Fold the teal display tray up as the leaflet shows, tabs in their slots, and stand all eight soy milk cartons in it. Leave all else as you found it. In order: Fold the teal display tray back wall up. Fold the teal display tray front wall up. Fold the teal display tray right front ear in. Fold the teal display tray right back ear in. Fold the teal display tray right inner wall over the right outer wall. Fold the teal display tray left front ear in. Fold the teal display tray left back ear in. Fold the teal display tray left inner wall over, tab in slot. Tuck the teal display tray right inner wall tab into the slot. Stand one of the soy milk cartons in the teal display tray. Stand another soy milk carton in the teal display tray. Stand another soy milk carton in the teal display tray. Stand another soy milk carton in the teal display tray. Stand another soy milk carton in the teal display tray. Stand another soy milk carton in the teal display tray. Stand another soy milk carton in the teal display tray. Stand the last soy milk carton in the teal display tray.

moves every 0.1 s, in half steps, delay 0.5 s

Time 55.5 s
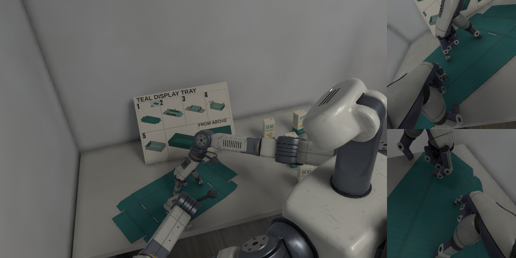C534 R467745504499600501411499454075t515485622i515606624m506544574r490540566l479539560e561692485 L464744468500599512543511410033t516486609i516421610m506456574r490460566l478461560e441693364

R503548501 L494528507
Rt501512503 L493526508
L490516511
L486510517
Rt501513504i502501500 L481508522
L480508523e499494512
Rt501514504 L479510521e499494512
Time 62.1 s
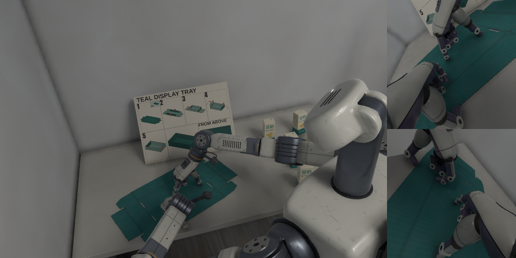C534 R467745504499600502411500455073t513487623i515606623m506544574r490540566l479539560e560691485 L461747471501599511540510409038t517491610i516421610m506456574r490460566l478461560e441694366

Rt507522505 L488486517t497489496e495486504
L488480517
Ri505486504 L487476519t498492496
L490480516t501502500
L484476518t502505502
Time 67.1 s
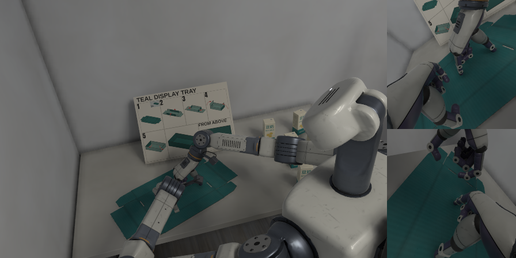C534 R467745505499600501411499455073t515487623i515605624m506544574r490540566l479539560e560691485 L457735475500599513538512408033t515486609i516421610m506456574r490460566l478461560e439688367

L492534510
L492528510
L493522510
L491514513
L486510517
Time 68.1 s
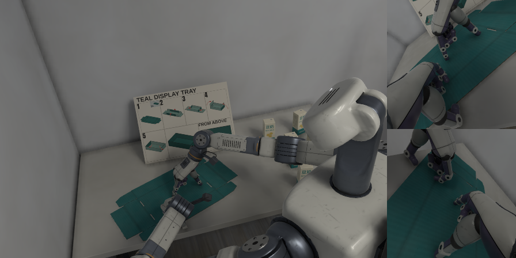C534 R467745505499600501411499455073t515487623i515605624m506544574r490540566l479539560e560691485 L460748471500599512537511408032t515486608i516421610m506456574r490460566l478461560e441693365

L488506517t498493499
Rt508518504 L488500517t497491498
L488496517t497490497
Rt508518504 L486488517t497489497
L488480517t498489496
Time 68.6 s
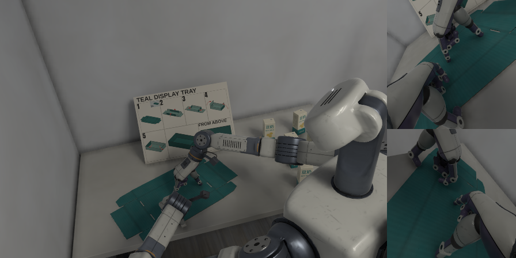C534 R467745505498600502411499455072t513488623i515605624m506544574r490540566l479539560e560691485 L459747473501599511537510408038t517492610i516421610m506456574r490460566l479461560e441692367

L487474519t498489495
L484474523t498488495e493482510
Rt508519504 L480472529t499489494e494480516
L476474535t500489495e496482520
L473478543t500490495
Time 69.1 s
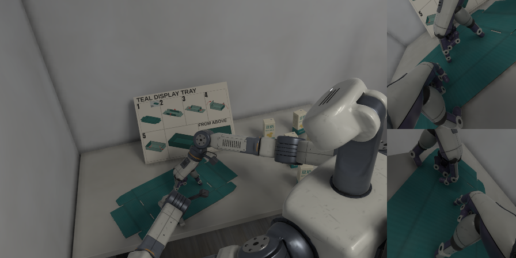C534 R467745505499600502411499455072t515487623i515605624m506544574r490540566l479539560e560691485 L459745473501599511537510408037t516490611i516421610m506456574r490460566l478461560e440692367

L469484547
Rt509519504 L469496547t501496499
L469502547t501500501
Rt509519504 L469506547t501502502
L468514545t500502502
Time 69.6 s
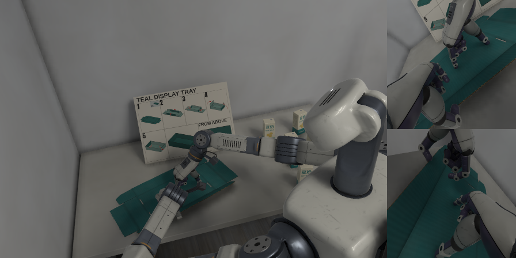C534 R467745505498600502411499455072t514487623i515604624m506544574r490540566l479539560e560691485 L456738476501599512537510408030t515484607i516421610m506456574r490460566l478461560e439687370

Rt509518504 L470524540t500502502
Rt509517504 L476532533
Rt509516504 L480534524t499501502
Rt509515504 L484532518t499501502
Rt509514504 L488524512t499502502
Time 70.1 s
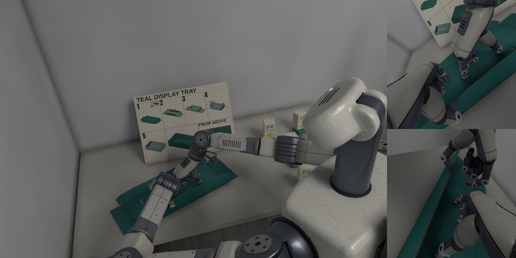C534 R467745505499600501411499455072t515487623i516604624m506544574r490540566l479539560e560691485 L450736486501599512537510408028t516482606i516421610m506456574r490460566l479461560e441687378

hold
Ri504487503
L493520503
Lt499501502
Rt509514504 Lt498501502
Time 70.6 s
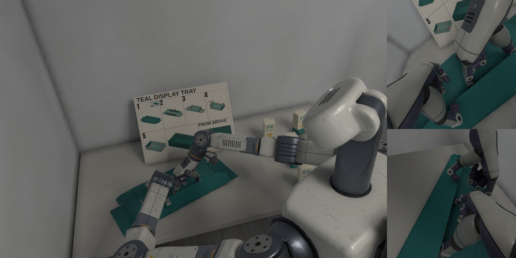C534 R467745505498600501411499455072t515487623i516604624m506544574r490540566l479539560e560691485 L446740492501599512537511408032t516485608i516421610m506456574r490460566l478461560e443688383

hold
hold
L498504496t500499501i500501500
Rt510514504 L505486487t500494500i500506499m500500498r500500498l500500499e487484482
L513468474t501490498i501510497m500500497r500500497l501500497e482480471
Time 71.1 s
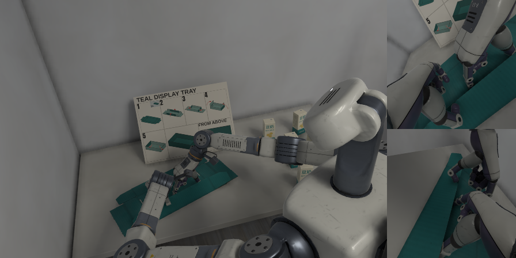C534 R467745505498600501411499455072t514487622i515604624m506544574r490540566l479539560e560691485 L446740493501599512537511408032t515486608i516421610m506456574r490460566l478461560e443688383

R509544496498500495500 L521458464t501494499i501504499m500500497r500500497
R505520502498506495500t509515504e509502505 L529464454t501502499i500497499m500500502r500500502l500500501
R503494503498510495500e515494513 L529476454t500505499r500500502l500500502
R513490490498502496500 L515490475497502499500r500500502
R526496470499490498500 L499494503496502500500r500500501
R535502460498482501500t497496499i498506499 L486498522494502501500
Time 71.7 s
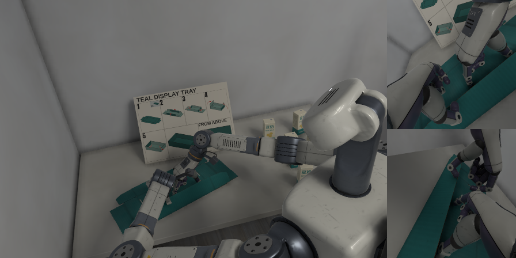C534 R467745505498600501411499454073t515486622i516603624m506544574r490540566l479539560e561691485 L449734488500599512537511408021t516479607i517428608m506456572r490460563l479461557e440686378

R535504460498482501500t492489497i496512497 L478500530491502500500
R529504467500484500500t492488497i496512497 L470502536491504500500
R522506472500486500500i498507498 L468502541489504501500
R515508480 L466502546490504502500
R513514485 L464502547488504503500
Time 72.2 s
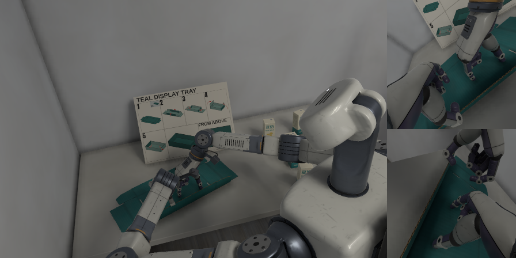C534 R471744501500600500412500452054t523500626i519593627m506544574r490540566l479539560e567693489 L451731484500600510537509407029t516483607i516423608m506456574r490460566l479461559e439684376

R517512484499498498500 L465502544490504502500
R526510479499496498500 L466500542490502502500
R536508477500494500500 L469502538492502502500
R539508475500494500500t503500500 L473500537492502502500
R538508476499494498500 L477502532492502502500
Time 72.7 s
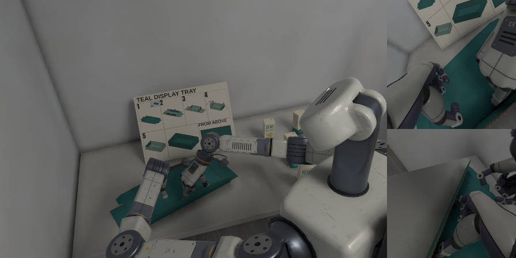C534 R476745494500600500417500444072t514488623i515606624m506544574r490540566l479539560e573697490 L444731493500600501534501406029t516483607i516423608m506456574r490460566l479461559e442681387

R534508478497496499500t504500500e535508508 L480500529494502501500
R529508482497496499500 L480502524494502501500
R523506487 L483502521495502502500
R508496498t503501501 L486500517
R494486511 L491500513498500501500
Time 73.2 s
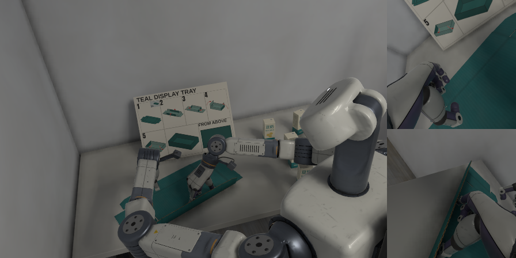C534 R483745489500600501419500441073t514487623i515606624m506544574r490540566l479539560e580700492 L436731502499600493531494405029t516483607i516423608m506456574r490460566l479461559e448679400

R479482525500506500500 L494502507
R469486534500514500500t499500500
R465490538500518500500t498500500
R465490538500520500500
R467492533501518502500
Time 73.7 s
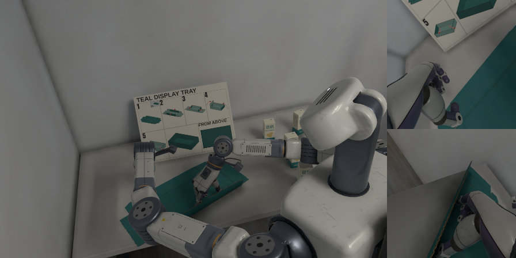C534 R487744487500600500421500439072t517488623i515606624m506544574r490540566l479539560e584700493 L433731507498599489530490405029t516483607i516423608m506456574r490460566l479461559e453677408

R473494528501514502500t499500500
R483496516500508500500 L500500500
R494498507
hold
hold
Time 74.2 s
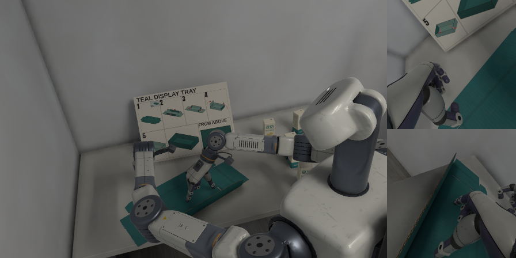C534 R479741496500600500413500450072t516488623i515606624m506544574r490540566l479539560e577696492 L432731507498599489530490405029t516483607i516423608m506456574r490460566l479461559e453677408

L500500500
hold
L501498497
L503496497
hold
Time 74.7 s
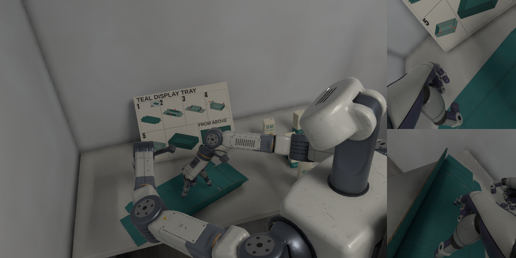C534 R477740498500600500411500454072t515488623i515606624m506544574r490540566l479539560e575695492 L432731507498599489530490405029t516483607i516423608m506456574r490460566l479461559e453677408

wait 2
R500510500500506500500 L502520504500502500500
R502520499500512500500 L502542505500506500500
R503532501 L504558509e518518516
R503536501 L505558511500506500500
R500540500 L504550509500506500500
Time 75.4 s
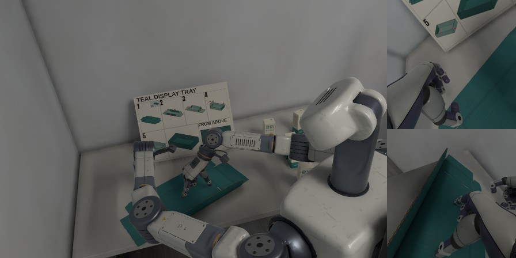C534 R477740498500600500411500454072t515488623i515606624m506544574r490540566l479539560e575695492 L433731507498599489530490405029t516483607i516423608m506456574r490460566l479461559e453677408

R502542499 L502540505
R503544501 L498524505500502500500
hold
Rt501504502i501501500
Rt502505502
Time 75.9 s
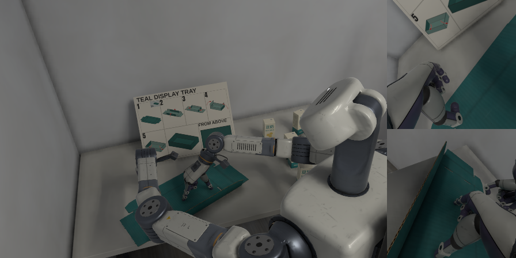C534 R477745498499600500409499458074t515486622i515605624m506544574r490540566l479539560e576698491 L434742508498599489526489404029t516483607i516423608m506456574r490460566l479461559e457681411

Rt502506502i501502499
Rt502507502
hold
Rt501508503i501503499 L494508507
Rt501509503i501504499 L493510510
Rt501510504
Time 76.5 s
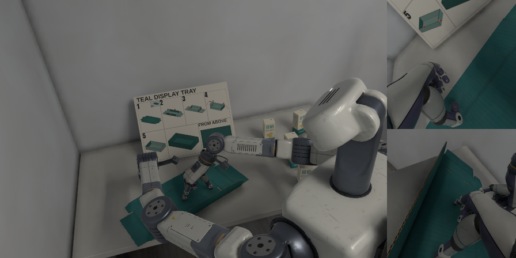C534 R477745498499600500409499458075t515484622i515604624m506544574r490540566l479539560e576698491 L434745508497599489525490404029t516483607i516423608m506456574r490460566l479461559e459682412

R505544502
Rt502510503
R504544500499500498500t502510503
Rt502511503
R503544501 L495512504
L496522502
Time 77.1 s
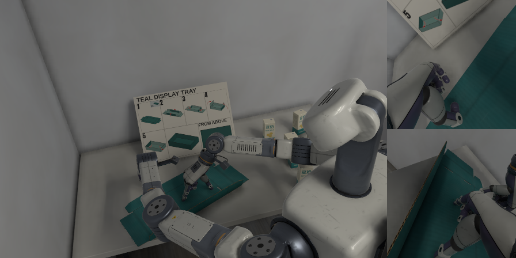C534 R477745498499600500409499458075t515485622i515606624m506544574r490540566l479539560e576698491 L434745509497599489525490404029t516483607i516423608m506456574r490460566l479461559e460682413

Rt502512504 L498528501
L496526502
Rt502513504 L500518500
R502544504497502499500i501501500 L504512494i500499500
R499546507497504499500 L509512485
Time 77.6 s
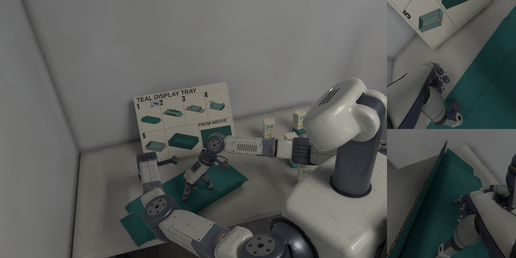C534 R477745498499600501409500459075t515486622i515606623m506544574r490540566l479539560e576698491 L434745509497599489525490404029t516483607i516423608m506456574r490460566l479461559e460683413

R497546508497506499500t502513504 L509512481
R497548508497506499500 L509512485
R497548508i497501500 L505512491
R499548507498504496500t501515504i497501499 L503510497i501506500
Ri497499500 L501506497i501508499
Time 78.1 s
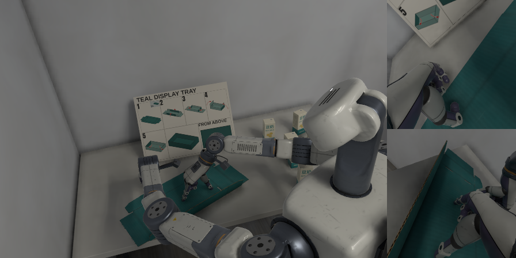C534 R477745498499600501409500459074t515487623i516606624m506544574r490540566l479539560e576698491 L435748508497599489525490404029t516483607i516423607m506456574r490460566l479461559e458684410

Rt499516504i496498500 L500500500i502510499
Rt499517505i496497501 L500496500i502512498
Ri495496501 L500492500i502514497
Rt499518505 L501490497i502515497
Rt498519505i494495501 L502488495i503516496
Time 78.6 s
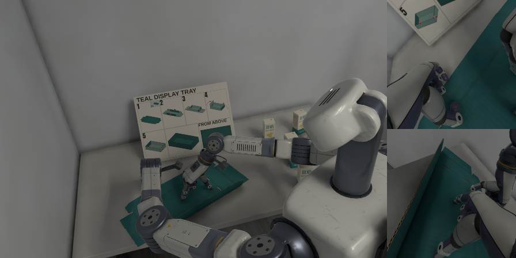C534 R476745499500600501408500462076t517485622i518608623m506544574r490540566l479539560e575698491 L437747505497599490526491404033t516483607i515415609m506456574r490460566l479461559e455685407

L505484491i503518495
R503546503499500498500t498519505 L509482487i503519495
Rt498520505i495494501 L513480481i503520494e475484474
R505544502500498500500t498521505i495493501 L517486475i503519494
R505544502t498521505 L520492467i503518495
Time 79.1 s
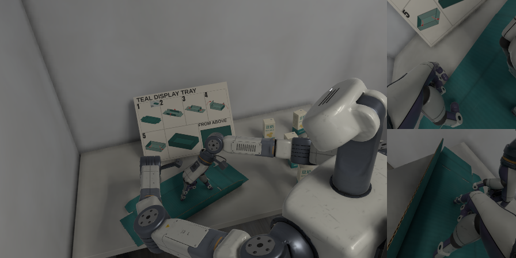C534 R476745499500600500408500462076t517485622i518608623m506544574r490540566l479539560e575698491 L437744504497599489526490404033t516483607i515415609m506456574r490460566l479461559e453683406

Rt498522505i497492502 L522502461
R503544503497500499500i499491503 L521502464i500498503
R503542503496498500500t500522505i500489504 L523506468i498489505
R505542502i501487504 L523516468i498488504
Rt500523505i502485505 L520526471i498492502
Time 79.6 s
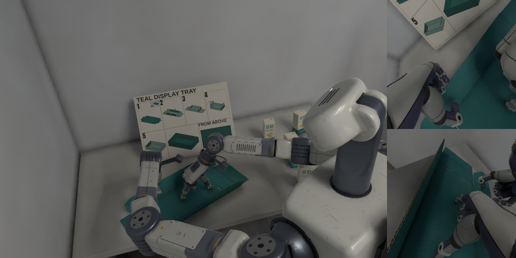C534 R476745498500600501408500460076t515485622i513608622m506544574r490540566l479539560e575698491 L440736501497599490526491404026t516483607i517429603m506456574r490460566l479461559e448680399

R505542502497498499500t501523505i503485505 L515530475
Ri503484505 L511532482
Ri504484504 L508530490
Rt501523504 L503522497
Ri504484504 L500514500
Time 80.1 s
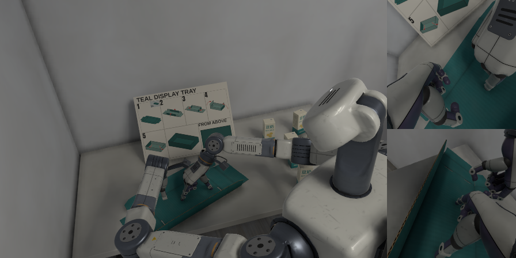C534 R477745498500600501409500459075t514486622i511608622m506544574r490540566l479539560e576698491 L446737491497599489525490404028t516483607i517425607m506456574r490460566l479461559e444682390

Ri504484505
R506544499497498499500t500524505i504484505 L495506504
Rt501525505i505484505
hold
hold
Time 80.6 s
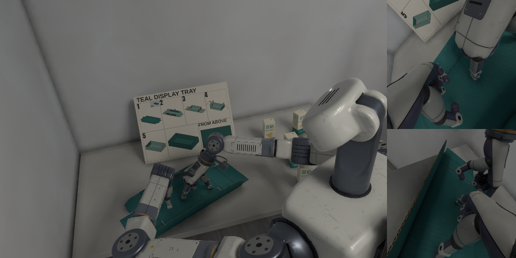C534 R477745498500600501409500459075t515486622i513607622m506544574r490540566l479539560e576698491 L449742487497599489525490404029t516483607i516423608m506456574r490460566l479461559e443684387

hold
Ri505484504
hold
R506544499
Rt500524505
Rt500523505
Rt500522505
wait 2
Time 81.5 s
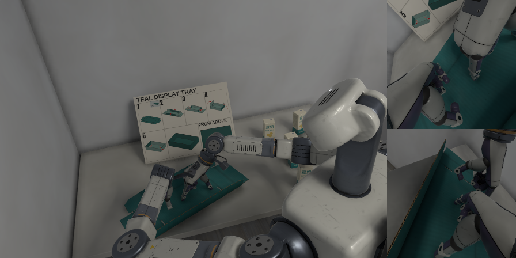C534 R477745498499600501409500460074t515486623i515607623m506544574r490540566l479539560e576698491 L449742486497599489525490404029t516483607i516423608m506456574r490460566l479461559e443684387

hold
Rt499521505
hold
hold
hold
hold
R506544499
hold
hold
hold
Rt499521504
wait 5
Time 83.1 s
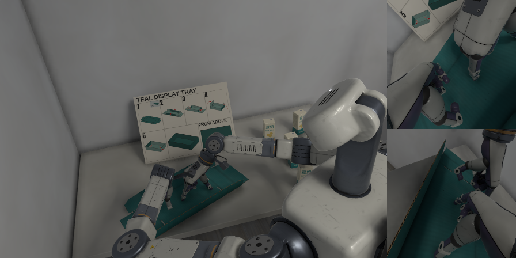C534 R476745498499600501408499460074t515486622i515606623m506544574r490540566l479539560e576698491 L449742486498599489525490404029t516483607i516423608m506456574r490460566l479461559e443684387

Rt499523505
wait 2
Rt499523505
hold
Rt499523505
hold
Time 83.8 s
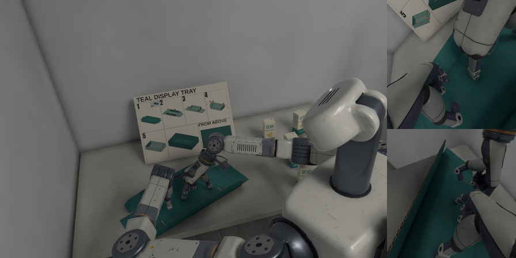C534 R477745498499600501408500460074t515486622i515606623m506544574r490540566l479539560e576698491 L449742486498599489525490404029t516483607i516423608m506456574r490460566l479461559e443684387

Rt499523505
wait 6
L497502503
L497488503
Ri504485504 L495470504
L490448511
L483438521e496464515
Rt499523504 L469450547e508466541
L453474570e523476560
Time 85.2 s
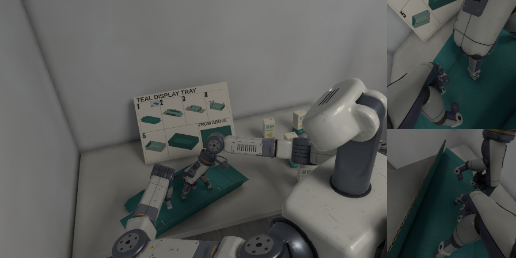C534 R477745498499600501408500460074t515487623i515606623m506544574r490540566l479539560e576698491 L449742486497599489525490404029t516483607i516423608m506456574r490460566l479461559e443684387

L442494586e538486579
L441504586
L446522575
L457540559
Rt499523505 L471556537
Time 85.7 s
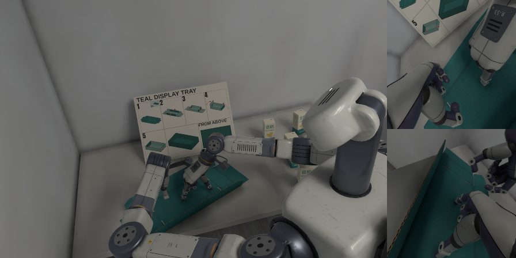C534 R477745498499600501408500460074t515487623i515606623m506544574r490540566l479539560e576698491 L446730491497599489525490404029t516483607i516423608m506456574r490460566l479461559e444677394

L485560520
L493556508
L495546504
L499542503
L500538500
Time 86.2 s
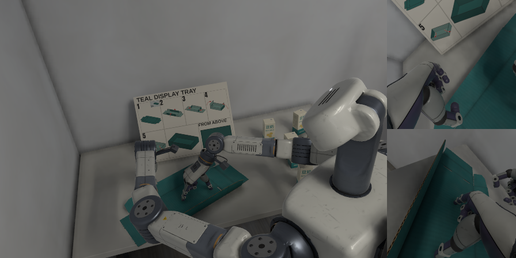C534 R477745498499600501408500460074t515487622i516606623m506544574r490540566l479539560e576698491 L434732508498599488525489404029t516483607i516423608m506456575r490460566l479461559e456677411

Ri503485504 L506530489
L512518479
L512498477
L510478482e468486468
L510470484
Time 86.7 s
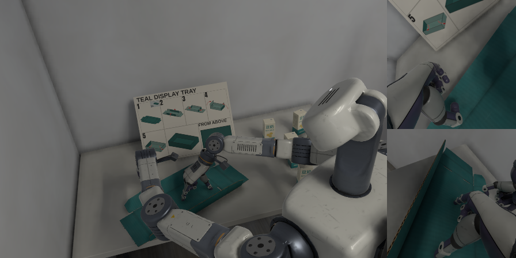C534 R477745498499600501408500460073t515487623i516606623m506544574r490540566l479539560e576698491 L434743509498599489525490404029t516483607i516423608m506456575r490460566l479461559e459682413

L512470483
L516476477
L519480474
Rt499522504 L520488471
L521496469
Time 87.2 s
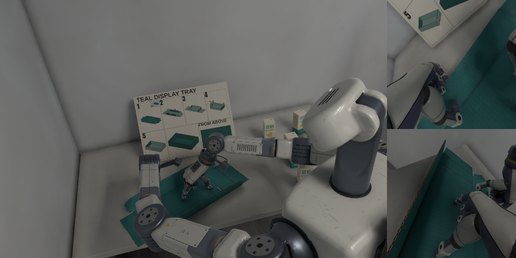C534 R477745498499600501408500460073t515487623i516606623m506544574r490540566l479539560e576698491 L437742504497599489525490404029t516483607i516423608m506456575r490460566l479461559e452681405

L523506468i501503499
L523514468i501503498
L521522469i501504498
L518528472
Rt499523505i502485504 L517536475
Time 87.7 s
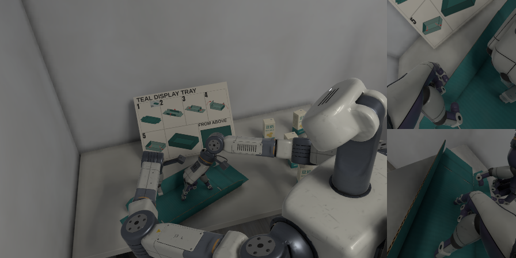C534 R477745498499600501409500460073t515487623i516606623m506544574r490540566l479539560e576698491 L442736497497599489525490404030t516483607i516421608m506456575r490460566l479461559e446680396

Rt499522505 L512540479i500503500
L506530489
Rt499521504 Li500503501
Li500503502
Rt499520504 Li500504502
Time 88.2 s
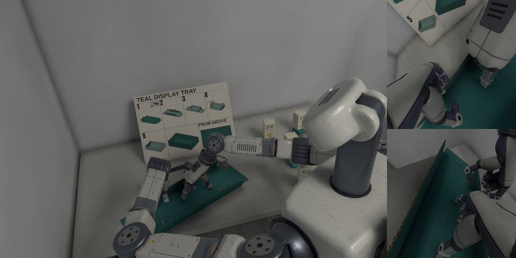C534 R477745498499600501409500460073t515487623i516606623m506544574r490540566l479539560e576698491 L448738489497599489525490404029t516483607i516422606m506456575r490460566l479461559e443683389

hold
hold
hold
Rt500521505 Li500504502
Rt500520504
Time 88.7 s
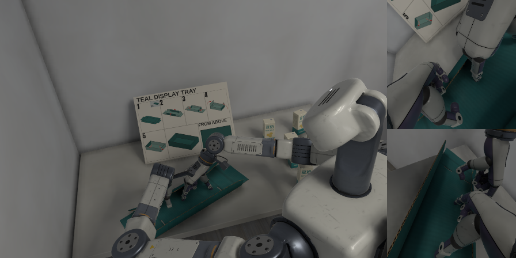C534 R477745498499600501409500459073t514487623i515606623m506544574r490540566l479539560e576698491 L449741487497599490525491404029t516483607i516422606m506456575r490460566l479461559e443684387

Rt500519504i503485504
hold
hold
hold
Rt500518504
Ri504486504
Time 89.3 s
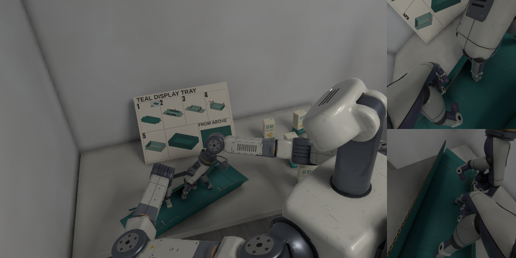C534 R477745498499600501409499459073t514487623i515606623m506544574r490540566l479539560e576698491 L449741487497599490525491404029t516483607i516423608m506456575r490460566l479461559e443684387

Rt500517504
Rt500516504
hold
Rt500515504
hold
Li501502501
L495508504t499506509i499492516
L490494511t500511516i500491520
L481480522t499512516i501497516e502480519
L471466537t501507508e506472532
Rt500516504 L463462550t500503503i502506502e512470545
L462470557i501502500
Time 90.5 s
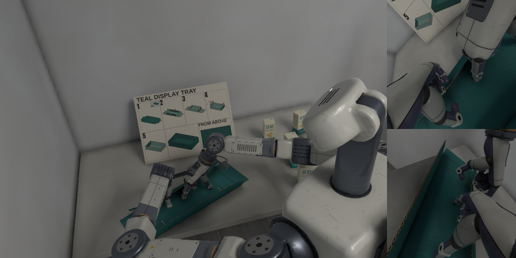C534 R476745498499600501409499459074t515486622i515605624m506544574r490540566l479539560e576698491 L449740487497600490525491404031t516485609i515421612m506456575r490460566l479461559e443684387

L453488537502506499500t499501500i500498499
L441504505504514498500i498493498
L423520471507524497500i498493498
L413526458509530496500
L410526457511530495500i500498499
